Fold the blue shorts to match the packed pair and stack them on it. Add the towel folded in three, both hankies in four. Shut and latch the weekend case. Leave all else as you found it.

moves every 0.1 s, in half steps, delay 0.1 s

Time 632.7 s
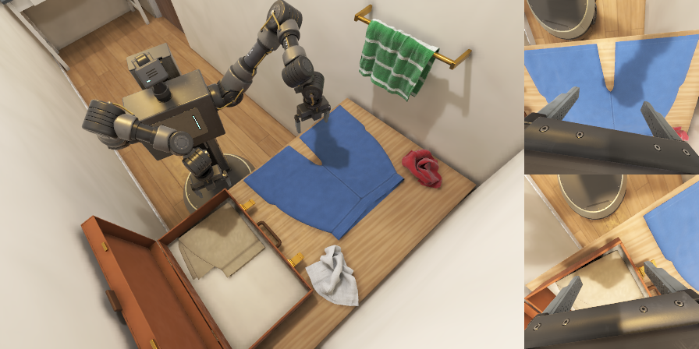C559 R415746377500600500593500536110e353651396 L516735437500600500593500536110e496655496

hold
R500496500 L500496500
R500486500e500488500 L500486500e500488500
R500474500e500472500 L500472500e500472500
R498460499e500458500 L497460500e500458500
R497450500e499454502 L497450500e497452500
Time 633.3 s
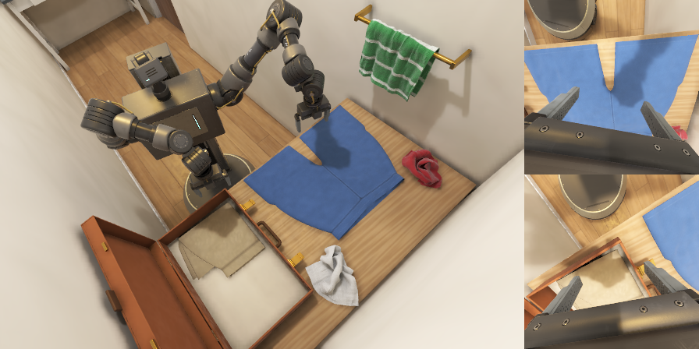C559 R415743377500600500593500536110e353648396 L516732437500600500593500536110e495653496

R500442500e496450505 L500442500e494450500
R500446500e497452503 L500446500e497452500
R500454500e500454500 L500454500e500454500
R499458502e501456498 L500458500e500456500
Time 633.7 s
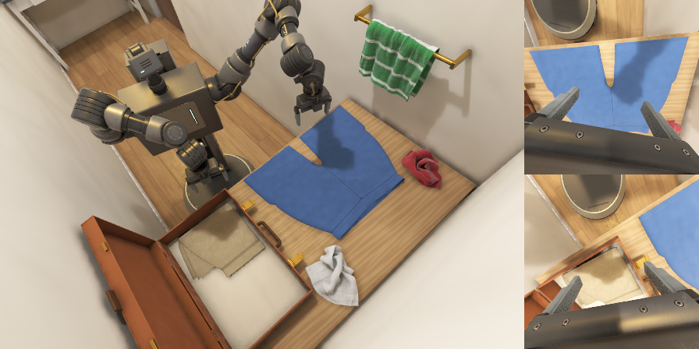C559 R415734377500600500593500536110e353639396 L516723437500600500593500536110e495643496

R500456500e500456500 L500456500e500456500
R500456500e500456500 L500456500e500456500
R497458500e501456498 L499456502e502456501
R499456502e500454500 L500454500e500454500
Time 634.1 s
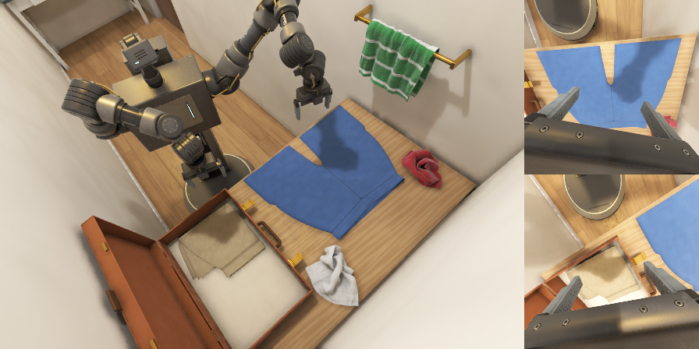C559 R415723377500600500593500536110e353630396 L516713437500600500593500536110e495634496

R500456500e500454500 L500456500e500454500
R500452500e500454500 L498454499e500454500
R498454499e500454500 L498454499e500456500
R500454500e500454500 L500454500e500456500
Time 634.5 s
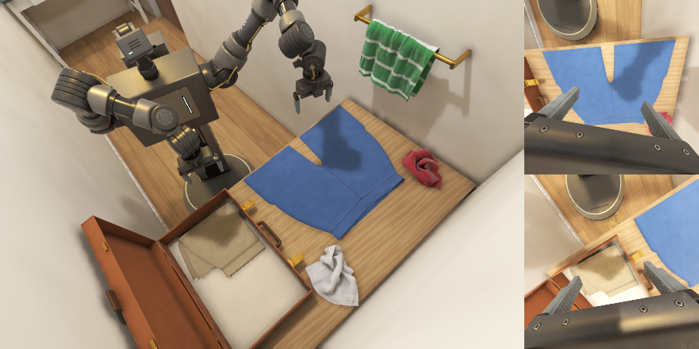C559 R415715377500600500593500536110e353621396 L516704437500600500593500536110e495625496

R500460500e501456498 L500458500e503458500
R500468500e502460494 L499468502e507462501
R500482500e502474494 L500482500e507476501
R500494500 L500494500
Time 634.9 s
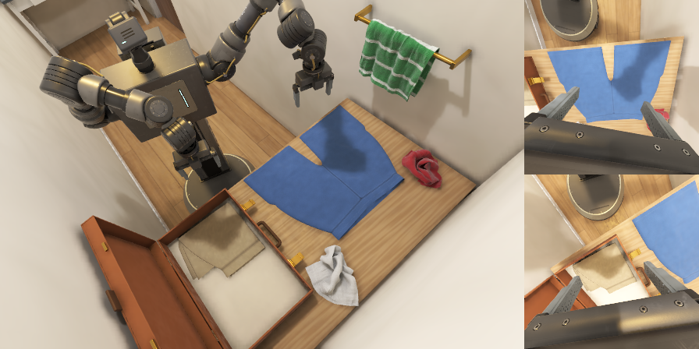C559 R415706377500600500593500536110e353612396 L516695437500600500593500536110e495616496

hold
hold
hold
hold
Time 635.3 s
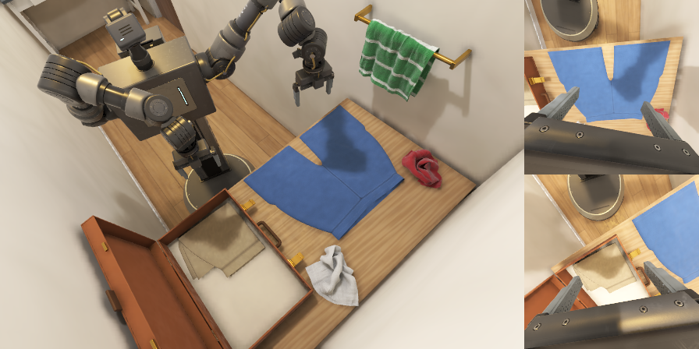C559 R415706377500600500593500536110e354611395 L516695437500600500593500536110e496615496

hold
L502500501
L503502505499498502500
L505504512496496502500
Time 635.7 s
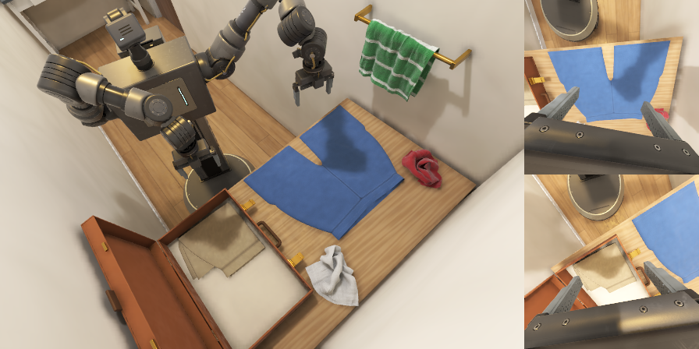C559 R415706377500600500593500536110e354611395 L516695437500600500593500536110e496615496

L509508518495494503500
L513512524493492505500
L515518529492488506500e512526542
L515524531491488508500e512532547
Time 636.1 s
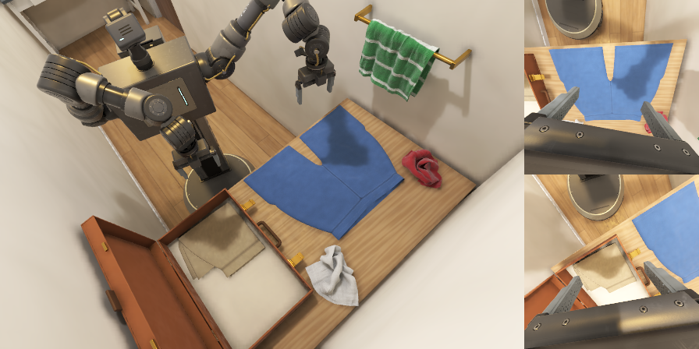C559 R415706377500600500593500536110e354611395 L518697441497600496592504540110e498618502

L514532533488488511500e517540551
L511538533488488514500
L508546531487486515500
L504556527487488515500
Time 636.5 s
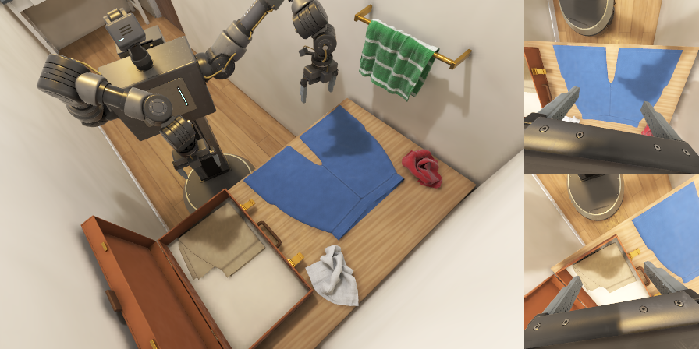C559 R415706377500600500593500536110e354611395 L521703447490599488587515547110e501626512

L497564519487490518500
L488570508486492520500
L478574495486494522500e532598533
L469578481486498522500e536608520
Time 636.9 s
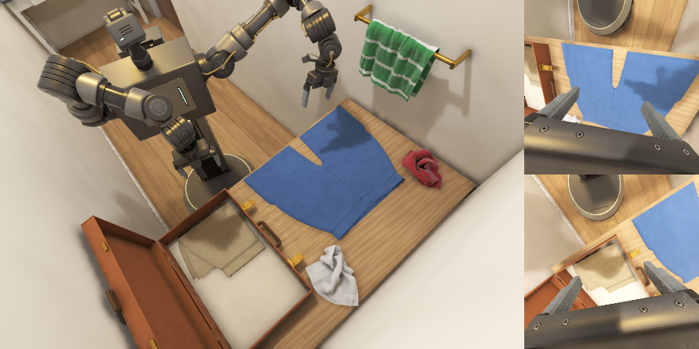C559 R415706377500600500593500536110e354611395 L520717450478595477581531551110e507642522

L459580468488502524500e537612505
L451578453488506524500e536606489
L441572440489510522500e536602470
L432564429489516519500e535598453
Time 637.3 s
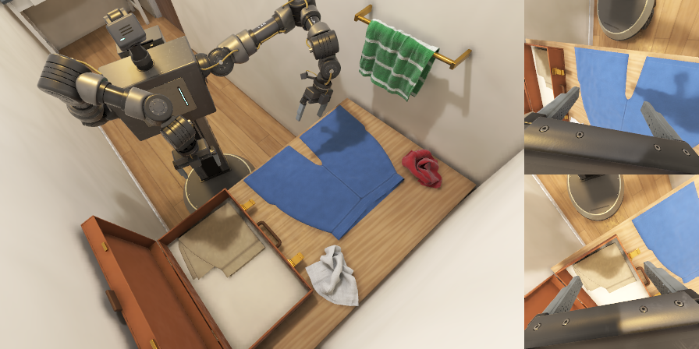C559 R415706377500600500593500536110e353611395 L512732443462587469575548546110e514663523

L423554421489520517500e533592436
L415544415490524515500e529580422
L413532411492526509500e527564410
L411524414493530505500e523546399
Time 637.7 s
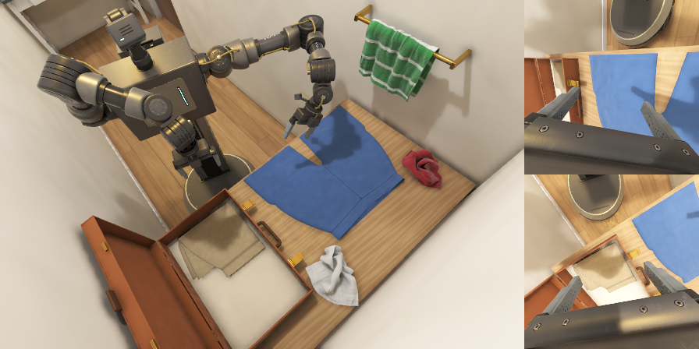C559 R415706377500600500593500536110e353611395 L496743427448580470574559531110e521682511

L412512415494532500500e519526388
L414504422495534496500e513512383
L421498430498534490500e504498380
L430496440497534485500e501478385
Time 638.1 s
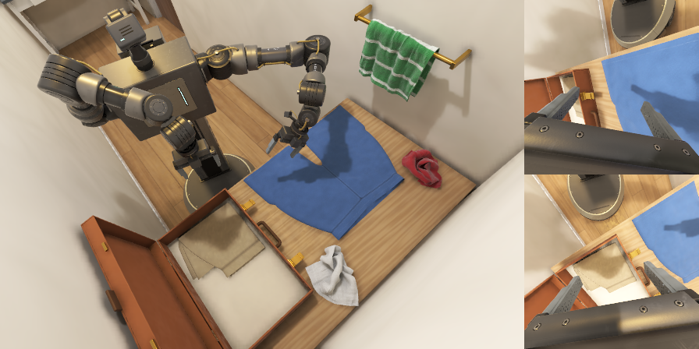C559 R415706377500600500593500536110e353611396 L479745411443580480579560512110e524688490

L441494449497534479500e497462390
L453492460497534476500e489448402
L465490467498534475500e484444408
L477490475499532470500e476432414
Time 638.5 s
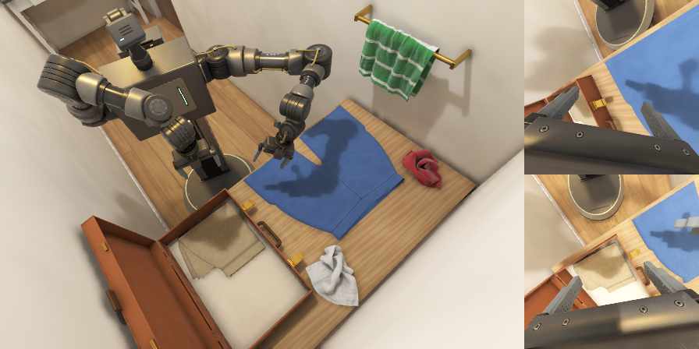C559 R415706377500600500593500536110e354611395 L468745402450586490587550494110e523682468

L487486478500528469500e474432423
L497484482500524469500e469426434
L506482484499522470500e469426447
L514480486499520470500e468428457
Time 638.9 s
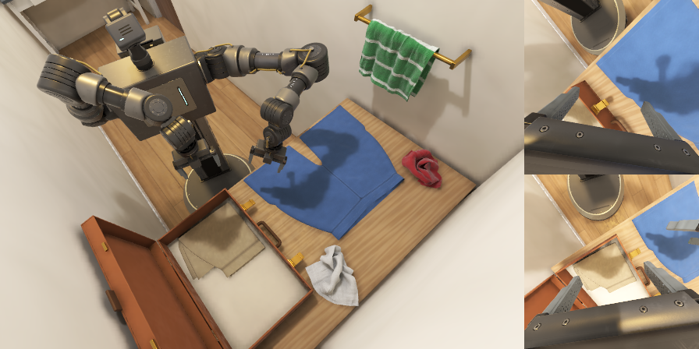C559 R415706377500600500593500536110e354611395 L465742397470595499592529474110e518669452

L518478489501516472500e469436463
L521480491499512473500e468444467
L519480493499510476500e471444478
L518480494498508480500e475452484
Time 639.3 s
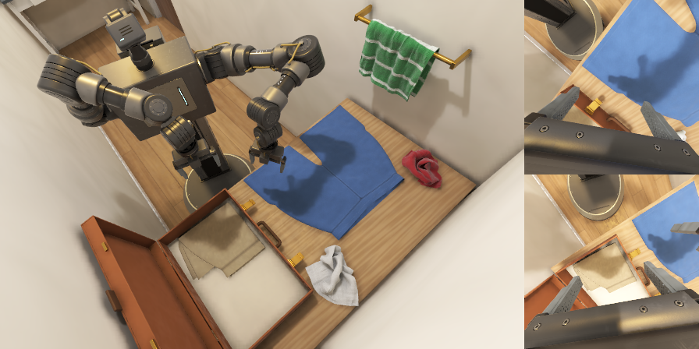C559 R415706377500600500593500536110e354611395 L469738395489599500593511464110e511656444

L517484496500506484500e479464488
L513488498500506487500e485472493
L510492498
L504496498501502496500
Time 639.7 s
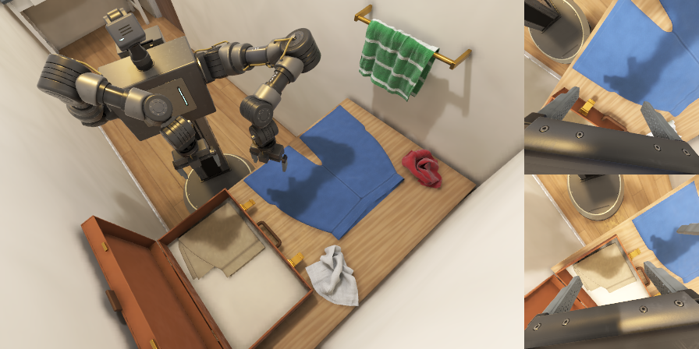C559 R415706377500600500593500536110e354611395 L472735394499600500591501459110e507647442

hold
hold
hold
B500500502
B500500508
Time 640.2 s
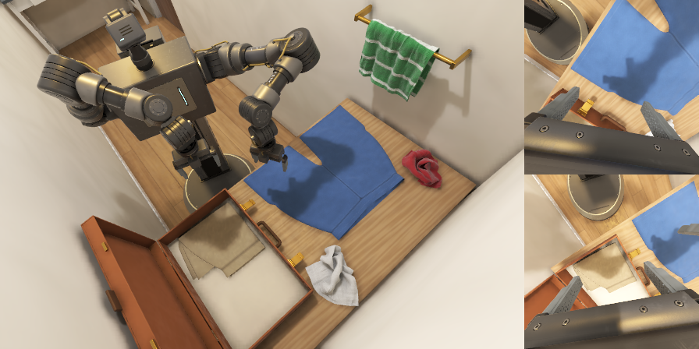C559 R415706377500600500593500536110e354611395 L472734394500600501591500459110e506647441

B500500517
B500500527
L502500504 B500500537
B500500545
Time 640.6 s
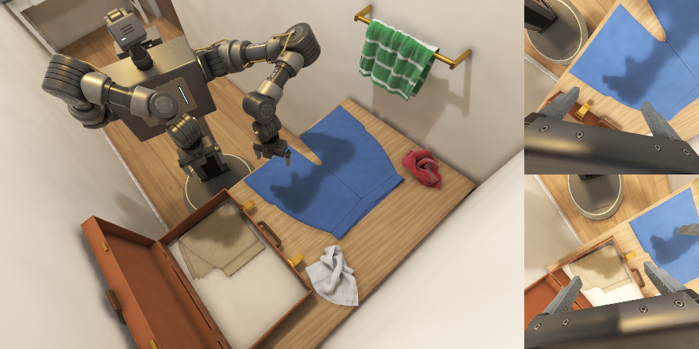C559 R420706379500600500591500541110e357611395 L477734400500600501593500464110e507647447

B500500553
R502500501 L502498501 B500500560
R502500501 B500500567
B500500573
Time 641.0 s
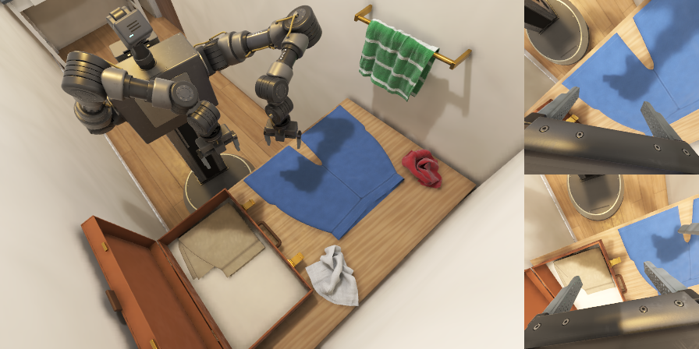C559 R435706390500600500584500554110e369611395 L488734419500600501598500479110e510647469

R500498503 L500500503 B500500577
L500500503498498499500 B500500581
B500500584
R499500502 B500500586
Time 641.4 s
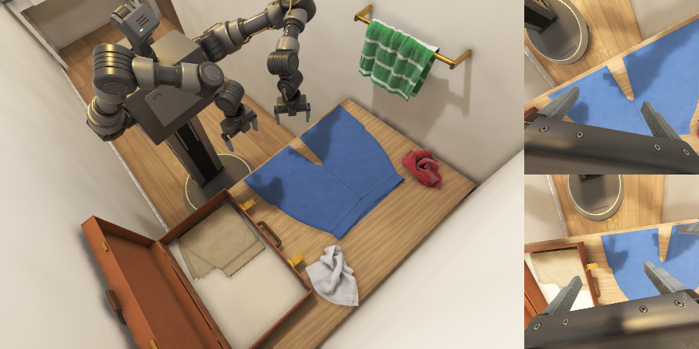C559 R453706408500600500570500572110e387611399 L498735449500600500600500502110e509647501

B500500586
B500500586
B500500586
B500500584
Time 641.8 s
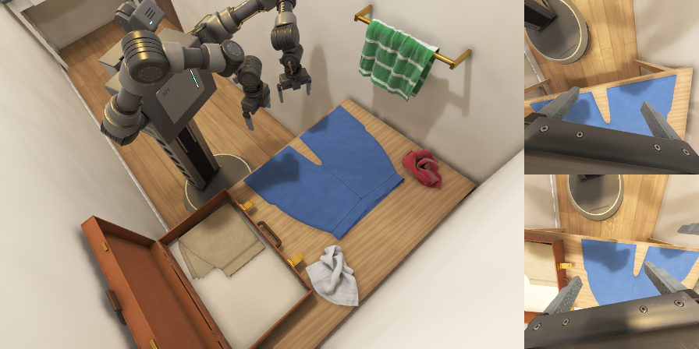C559 R468706433500600500550500587110e405611407 L501734482500600500596500526110e499647536

B500500580
B500500575
B500500570
B500500564
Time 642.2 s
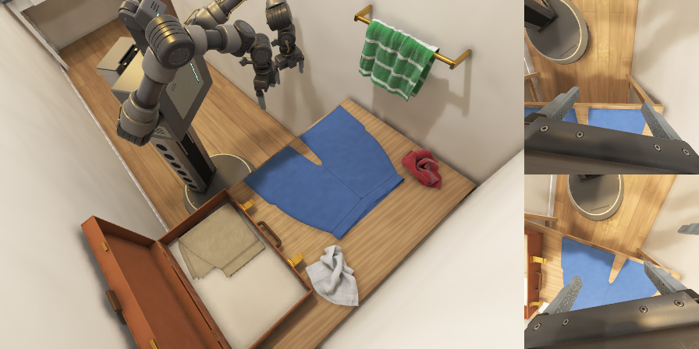C559 R475706458500600500529500596110e421611419 L496734513500600500588500547110e482647566

B500500556
L500500497 B500500549
R500500497 B500500541
B500500532
